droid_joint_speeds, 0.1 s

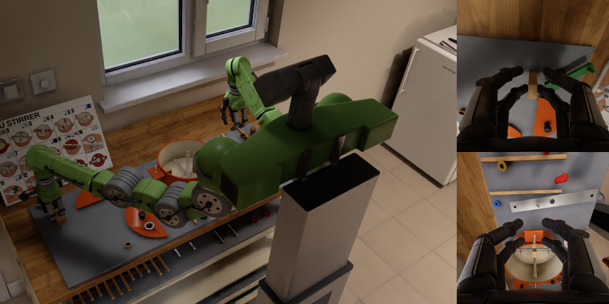R joints 2 9 90 17 115 154 -66, 561 -210 204, 0 0 -100, -100 1 0, 30, tips 18 -23 147, 18 23 147, -18 23 146, -18 -23 147. L joints 32 46 30 19 141 116 -68, 591 517 78, 0 0 -100, 100 5 0, 31, tips 18 23 146, 18 -23 147, -18 -14 148, -18 14 149. Torso joints 699. Base. Camera -627 738 1367, 59 -47 -65, -57 -82 7

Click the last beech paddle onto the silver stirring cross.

[0.01, -0.01, 0.02, 0.00, 0.00, 0.00, -0.01, 0.77, 0.000, 0.000, 0.000, 0.000, 0.000, 0.000, 0.000, 0.000, 0.000, 0.000, 0.000, 0.000, -0.04, -0.19, 0.42, 0.00, -0.19, 0.33, -0.15, 0.75, 0.000, 0.000, 0.000, 0.000, 0.000, 0.000, 0.000, 0.000, 0.000, 0.000, 0.000, 0.000, 0.000, 0.000, 0.000, 0.00]
